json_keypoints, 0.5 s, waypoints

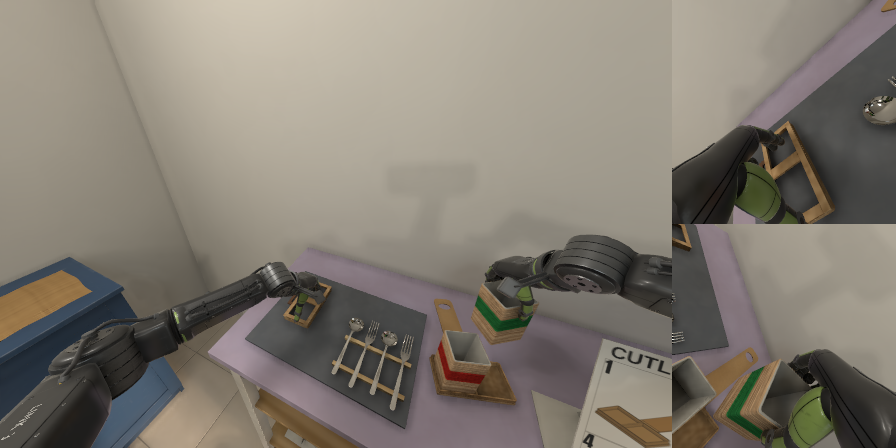R 481 -367 228, 4 -26 -96, 99 17 0, 68, tips 15 6 124, 21 88 125, 4 88 125, -12 88 122, -28 85 109. L 602 104 60, 5 5 -100, -92 39 -3, 96, tips 15 12 123, 23 -106 124, 6 -106 125, -10 -40 67, -22 -38 60. Camera 114 1 632, 86 3 -51, 3 -100 0
{"right": {"points": [476.0, -335.2, 343.9, 437.8, -374.2, 228.4, 524.2, -359.7, 228.2], "thumb": [15.2, 5.6, 124.3], "index": [21.0, 87.9, 125.5], "middle": [3.7, 88.4, 125.3], "ring": [-12.5, 88.5, 121.6], "little": [-27.7, 85.3, 108.9]}, "left": {"points": [595.6, 98.3, 179.7, 548.6, 126.9, 58.3, 655.4, 82.0, 61.7], "thumb": [15.1, 12.3, 123.0], "index": [23.2, -105.6, 124.3], "middle": [6.2, -106.2, 125.3], "ring": [-9.8, -40.0, 66.5], "little": [-21.6, -38.5, 59.7]}}

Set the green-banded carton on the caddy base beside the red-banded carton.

{"right": {"points": [426.8, -353.8, 266.1, 389.0, -373.7, 148.2, 461.5, -379.4, 148.4], "thumb": [14.7, 24.5, 123.4], "index": [20.9, 78.7, 125.3], "middle": [3.7, 82.6, 124.2], "ring": [-12.3, 86.8, 121.6], "little": [-27.8, 84.2, 109.0]}, "left": {"points": [596.0, 98.7, 179.1, 548.1, 126.3, 57.9, 655.4, 82.5, 60.9], "thumb": [15.1, 12.0, 123.1], "index": [23.1, -105.7, 124.2], "ring": [-9.7, -40.4, 65.8], "little": [-21.5, -38.5, 59.5]}}
